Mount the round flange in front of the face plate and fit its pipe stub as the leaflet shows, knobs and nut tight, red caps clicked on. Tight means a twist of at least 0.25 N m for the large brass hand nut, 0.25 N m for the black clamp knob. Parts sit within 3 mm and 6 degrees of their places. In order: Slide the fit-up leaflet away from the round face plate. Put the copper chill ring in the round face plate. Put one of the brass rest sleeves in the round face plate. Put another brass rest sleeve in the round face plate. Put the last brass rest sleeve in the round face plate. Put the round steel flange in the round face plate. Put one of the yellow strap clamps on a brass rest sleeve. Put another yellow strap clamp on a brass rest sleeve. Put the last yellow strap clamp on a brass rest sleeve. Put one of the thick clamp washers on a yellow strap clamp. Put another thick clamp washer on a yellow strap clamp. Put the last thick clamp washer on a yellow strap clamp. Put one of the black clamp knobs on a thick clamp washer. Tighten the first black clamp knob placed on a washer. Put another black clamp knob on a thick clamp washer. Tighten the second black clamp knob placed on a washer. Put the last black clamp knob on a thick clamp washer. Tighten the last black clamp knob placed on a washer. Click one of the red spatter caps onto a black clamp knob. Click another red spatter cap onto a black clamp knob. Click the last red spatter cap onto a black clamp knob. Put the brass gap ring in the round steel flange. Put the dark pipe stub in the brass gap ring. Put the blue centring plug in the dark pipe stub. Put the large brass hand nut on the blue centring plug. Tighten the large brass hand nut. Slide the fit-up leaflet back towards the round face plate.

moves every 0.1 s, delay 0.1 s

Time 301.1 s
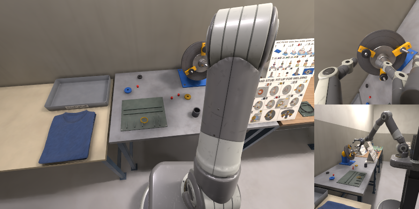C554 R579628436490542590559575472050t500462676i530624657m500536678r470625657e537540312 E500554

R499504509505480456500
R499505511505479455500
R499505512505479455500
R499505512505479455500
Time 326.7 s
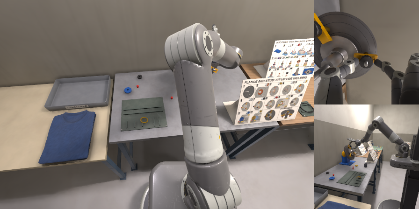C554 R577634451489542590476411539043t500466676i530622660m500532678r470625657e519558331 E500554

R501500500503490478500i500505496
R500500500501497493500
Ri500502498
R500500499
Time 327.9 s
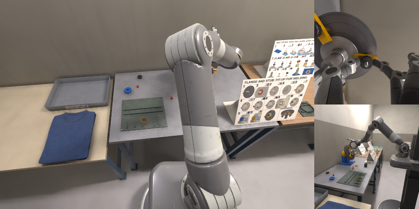C554 R577634451490542590511410543033t500470675i530613666m500526676r470614666e522556329 E500554

R501500500495521545500t500514496i500492505m500480494r500492505
R501500500495521545500i500492505m500481494r500492505
R501500499495520545500t500512497i500492505m500483495r500494504
R501501500495520545500t500510497i500492505m500486496r500494503
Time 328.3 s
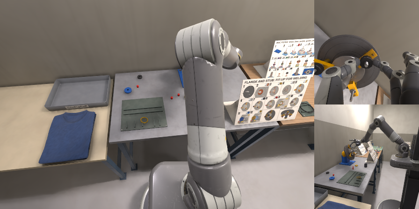C554 R577634451490541590577446534033t500470675i530603672m500527677r470605672e528552327 E500554

R501501499494521545500i500493503m500487496r500496502
R500501499494521545500t500509498i500496502m500489497
R500501500495521545500t500508498i500497501r500497501
R500501499495520545500i500497501m500489497e508497497
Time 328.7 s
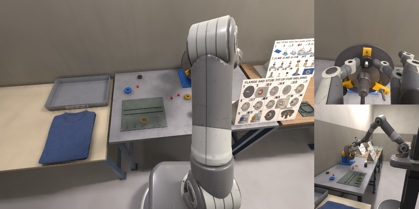C554 R577634451490542590599512505034t500470675i530597676m500527677r470600674e533550325 E500554

R500501499495519543500r500497501
R499501500496517537500m500490497r500496501
R499501499497510522500
R499501499499503507500
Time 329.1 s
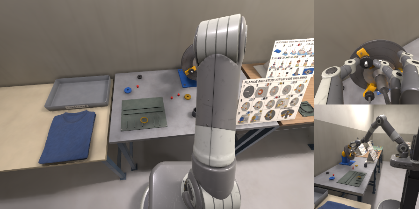C554 R577634451490542590578560481034t500469676i530594676m500527677r470595676e536549324 E500554

R499501500500500501500
hold
hold
R500500500500500500500
hold
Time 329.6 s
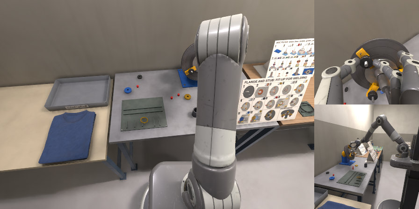C554 R577634451490542590577561480034t500469676i530594676m500527677r470594676e537549324 E500554

hold
hold
R500500500
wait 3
Rt500508498m500491498
Rt500504499m500496499
R499501499500499498500t500499500m500501500
R499501500501494487500t500498500m500501500
R500500500503488474500t500497500m500502500
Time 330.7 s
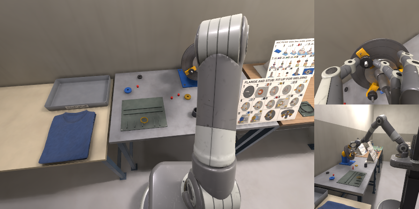C554 R577635451490542590580558482036t500468676i530594676m500528677r470594676e536549324 E500554

R500500501504483464500m500502500
R500500501505480458500i500504498r500504498
R500499500505479455500i500510495m500502500r500510495
R500499500505479455500i500519489r500515492
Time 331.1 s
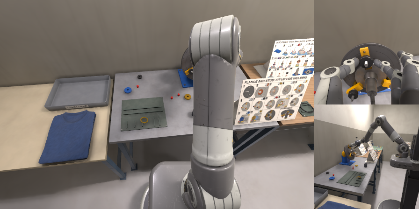C554 R577635451489542590599514505040t500466676i530595676m500530677r470595676e533550325 E500554

R500499500505479455500t500499500i500520488m500502501r500520488
R500500500505479455500i500518488
R499500500505479455500i500511492r500511493
R499500500506479455500i500507494r500508494e485509506
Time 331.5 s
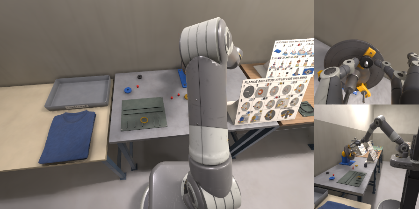C554 R577634451489542590571440537044t500465676i530619662m500532678r470617663e527553327 E500554

R500500500505479455500r500506495
R499500501505480456500
R500500500505480456500r500504496
R500500499505480458500i500501499
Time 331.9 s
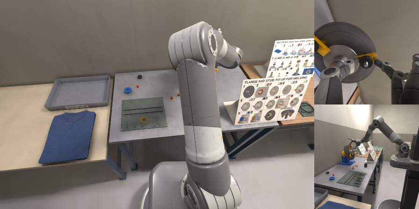C554 R577634451490542590503410543044t500465676i530624657m500532678r470621660e521557330 E500554

R499500500504482463500
R500500500503490478500r500504496
R500500500501497493500
R500500500500500499500r500505496
